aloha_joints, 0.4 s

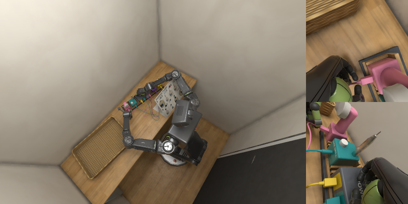R joints 102 35 -124 86 76 -24 32, 611 -140 77, 12 1 -99, 83 55 11, 9, tips 17 30 106, 18 64 108, 6 44 74, -10 40 66, -22 39 60. L joints 88 27 -106 75 -90 52 -44, 603 69 46, 16 -77 -61, -22 -63 74, 2, tips 18 -34 107, 19 -59 108, 6 -44 75, -10 -40 66, -21 -39 59. Torso joints 444. Base. Camera -13 377 1449, 30 -34 -89, -84 -54 -7
[1.536, 0.477, -1.858, 1.318, -1.567, 0.914, -0.760, 0.02, 0.018, -0.034, 0.107, 0.019, -0.059, 0.108, 0.006, -0.044, 0.075, -0.010, -0.040, 0.066, -0.021, -0.039, 0.059, 1.776, 0.607, -2.168, 1.501, 1.319, -0.416, 0.558, 0.09, 0.017, 0.030, 0.106, 0.018, 0.064, 0.108, 0.006, 0.044, 0.074, -0.010, 0.040, 0.066, -0.022, 0.039, 0.060, 0.444, 0.000, 0.000, 0.000]

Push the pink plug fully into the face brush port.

[1.536, 0.477, -1.858, 1.316, -1.566, 0.914, -0.762, 0.00, 0.018, -0.038, 0.107, 0.020, -0.051, 0.108, 0.006, -0.044, 0.074, -0.010, -0.040, 0.067, -0.021, -0.039, 0.059, 1.769, 0.605, -2.169, 1.497, 1.311, -0.411, 0.562, 0.10, 0.018, 0.030, 0.107, 0.017, 0.064, 0.108, 0.006, 0.044, 0.074, -0.010, 0.040, 0.065, -0.021, 0.039, 0.060, 0.444, 0.000, 0.000, 0.000]
